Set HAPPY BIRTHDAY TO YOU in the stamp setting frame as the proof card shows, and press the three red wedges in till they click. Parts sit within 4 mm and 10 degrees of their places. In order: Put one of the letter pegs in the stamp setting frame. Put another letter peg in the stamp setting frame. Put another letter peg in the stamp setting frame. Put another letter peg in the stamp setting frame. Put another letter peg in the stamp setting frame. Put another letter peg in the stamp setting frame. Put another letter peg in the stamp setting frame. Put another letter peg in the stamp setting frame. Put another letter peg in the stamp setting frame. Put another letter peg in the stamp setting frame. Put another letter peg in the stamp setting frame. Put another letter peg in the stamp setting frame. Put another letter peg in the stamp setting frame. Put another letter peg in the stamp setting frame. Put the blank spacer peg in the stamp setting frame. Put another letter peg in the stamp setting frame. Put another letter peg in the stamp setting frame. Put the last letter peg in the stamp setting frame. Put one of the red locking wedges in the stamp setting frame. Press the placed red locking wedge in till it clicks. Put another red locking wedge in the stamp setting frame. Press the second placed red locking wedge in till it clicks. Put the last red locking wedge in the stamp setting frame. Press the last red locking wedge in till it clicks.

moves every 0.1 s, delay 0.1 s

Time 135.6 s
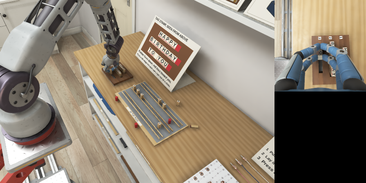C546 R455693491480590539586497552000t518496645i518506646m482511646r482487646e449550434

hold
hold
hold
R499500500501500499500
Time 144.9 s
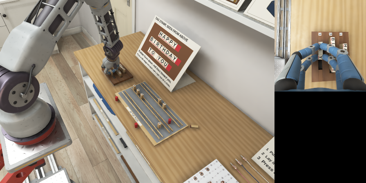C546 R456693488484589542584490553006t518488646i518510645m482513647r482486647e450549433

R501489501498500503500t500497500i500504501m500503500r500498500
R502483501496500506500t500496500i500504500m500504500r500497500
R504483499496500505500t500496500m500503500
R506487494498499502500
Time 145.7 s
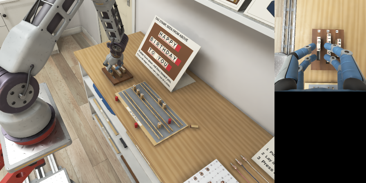C546 R465685480476590537581497559021t518481647i518518647m482518647r482482647e457544423

R549497457500488500500
R550497457500488501500
R550498456499488501500
R550498456499488501500
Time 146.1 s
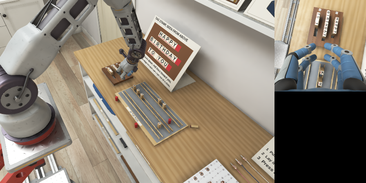C546 R485684462469589533570497571021t518481647i518518647m482518647r482482647e472545410

R549498457499488501500
R549499457500488500500
R549499457500488500500
R550500456499488501500
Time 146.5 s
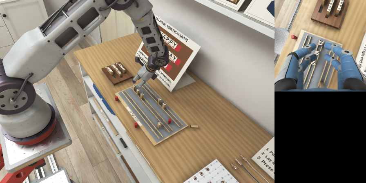C546 R505683444464589527556498582021t518481647i518518647m482518647r482482647e483550398

R550501457499488501500
R550502457499489500500
R549502457500488500500
R549503457500488500500
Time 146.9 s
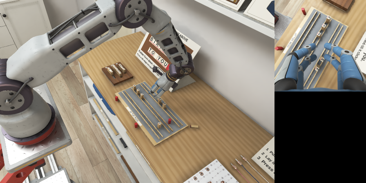C546 R526683425459589520542499591021t518481647i518518647m482518647r482482647e493560387

R550503457499488500500
R550504457499488500500
R550504457499488501500
R548505458499489501500
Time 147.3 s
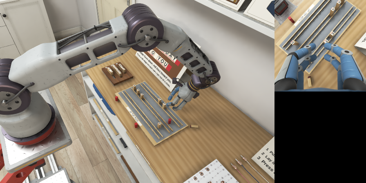C546 R546684407455589512525499597021t518481647i518518647m482518647r482482647e501577378

R542504463499490500500
R534504470500492500500
R521505482500495500500
R510508491
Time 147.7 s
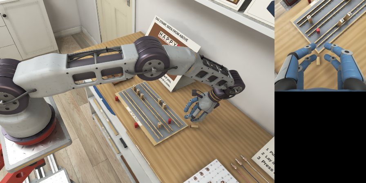C546 R562686392453588506512500599021t518481647i518518647m482518647r482482647e506597372

hold
R502502500
R500500501500499500500
hold
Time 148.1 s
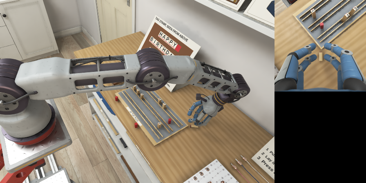C546 R564687390453588505511500599021t518481647i518518647m482518647r482482647e506600371

hold
R501508501500501500500
R501517501500502500500
R500524501500502500500
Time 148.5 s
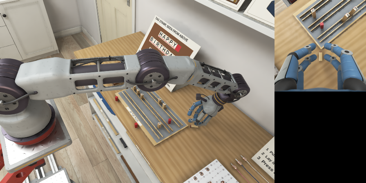C546 R564689391453588505511500599021t518481647i518518647m482518647r482482647e506605372

R500523500
R500520500
R500516500
R500512500
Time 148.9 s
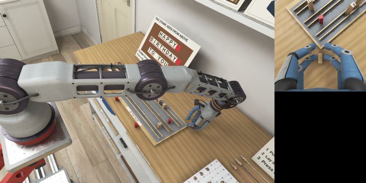C546 R564698391453588506513500599021t518481647i518518647m482518647r482482647e505614371

R500509500
R500504500
hold
Rm500501501
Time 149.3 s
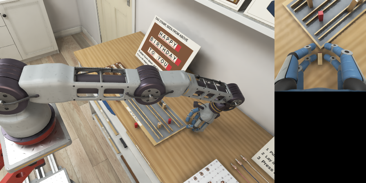C546 R564700391453588506513500599021t518481647i518518647m482518646r482482646e505617371

hold
Rm500502501
R500501500
R500499500t500502500i500498500m500500501r500501500
R499498500t500505500i500495500m500496500r500505500
hold
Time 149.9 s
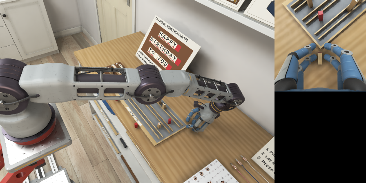C546 R564700391453588506513500599017t518483647i518517647m482517647r482483646e505615371

R500499500t500505500i500495500m500495500r500505500
Rt500505500i500495500m500495500r500505500
Rt500505500i500495500m500495500r500505500
Rt500505500i500495500m500500499r500500499
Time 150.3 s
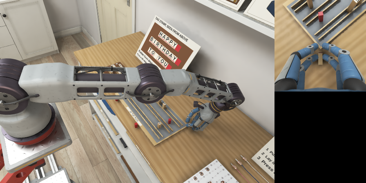C546 R564700391453588506513500599005t518490647i518511647m482513647r482487647e505615371

Rt500505500i500495500m500500499r500499499
Rt500505500i500495500
Rt500501499i500497499m500495499r500505499
Rt500505496i500491495m500489496r500512496
Rt500509494i500485491m500482493r500518493
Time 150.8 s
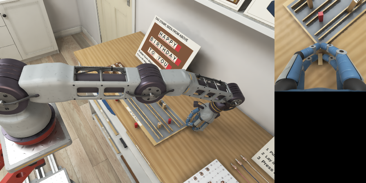C546 R564700391453588506513500599000t518494647i518507647m482513646r482487646e505615371

R500499500t500512494i500483490m500480491r500521491
R500493500r500520491
R500484500
R501475500500502500500
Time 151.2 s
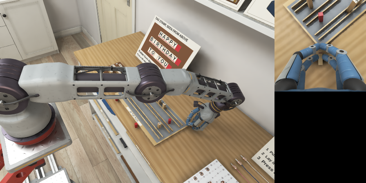C546 R564698391453588506513500599000t518495645i518505645m482512646r482488646e505611371

R502470500500506500500
R504473501500516500500
R506480503500526500500
R508490503500537500500
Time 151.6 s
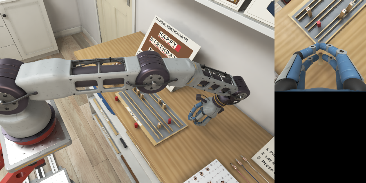C546 R565687392455588513528500596000t518495645i518505645m482512646r482488646e506598369

R510496504500544500500
R511499504500548500500
R512499504500548499500
R513499503500548499500
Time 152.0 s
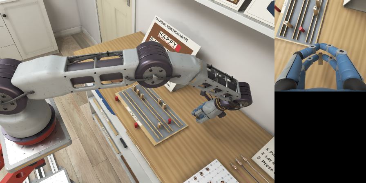C546 R570685394471588537579501561000t518495645i518505645m482512646r482488646e505583362

R513501502500547499500
R511502502500542499500
R508502501500534499500
R506507501500521500500
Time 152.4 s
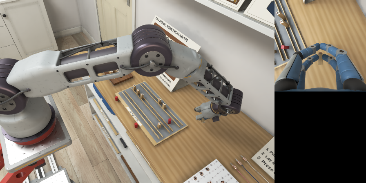C546 R576685395499588547600500502000t518495645i518505645m482512646r482488646e502571360

R503512501500510500500
R501511501500504500500
hold
hold
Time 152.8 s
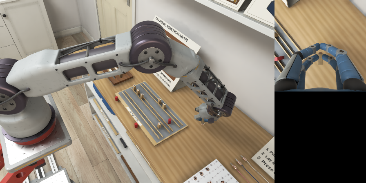C546 R577689395506588546599501487000t518495645i518505645m482512646r482488646e503572361

hold
R500507500
R500515500
R499521500
R499521500
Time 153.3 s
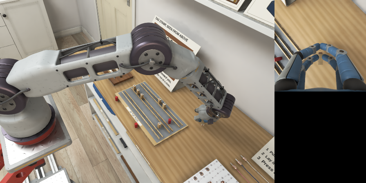C546 R577693395506588546599501487000t518495645i518505645m482512646r482488646e504576361

R500516500
R500511500
R500507500
R500507500
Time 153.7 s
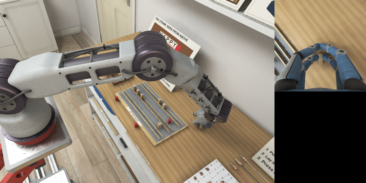C546 R577699395506588546599501487000t518495645i518505645m482512646r482488646e505580361

hold
hold
R500501500
R500499500i500484492r500519491
Rt500505497i500491495m500487494r500513494
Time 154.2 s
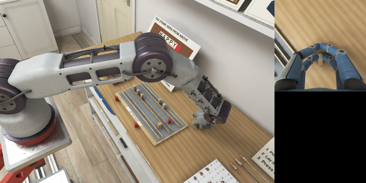C546 R577700395506588546599500487000t518495645i518505645m482512646r482488646e505580361

Rt500494500i500505500m500499499r500501499
Rt500486501i500514501m500508500r500492500
Rt500486501i500515501m500509500r500491500
Rm500509500r500491500
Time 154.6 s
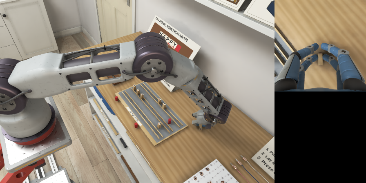C546 R577700395506588546599500487016t518483646i518515646m482517646r482483646e505580361

Ri500505501m500504501r500496501
hold
Rm500499500
Rm500499500r500501500
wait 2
R500497500
R500494500
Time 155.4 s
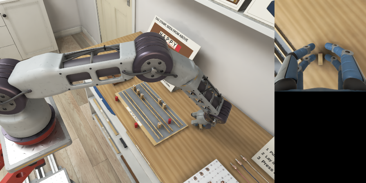C546 R577700395506588546599500487025t518479646i518521647m482521647r482479647e505580361

R500490500
R500485500
R500472499502500499500
R500464497506500499500t500501501i500498500m500498500r500502500
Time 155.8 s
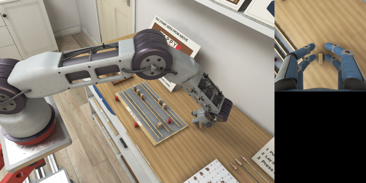C546 R577694395506588547599500487025t518479646i518521647m482521647r482479647e503574360

R499473493518500499500t500501500i500497499m500497499r500503499
R499490489529499498500t500506498i500490497m500490497r500510497
R498501485535500496500t500501500i500499500m500499500r500502500
R499501486534500495500t500505499i500494499m500495499r500506499
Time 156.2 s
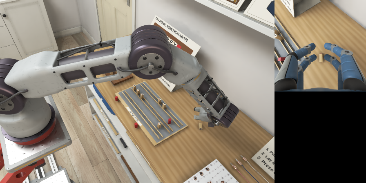C546 R577685393508571570599501488016t518483646i518515645m482515645r482485645e504577348

R500504490525500497500t500498501i500504501m500504501r500496501
R500506495514500498500m500503501
hold
Ri500502501
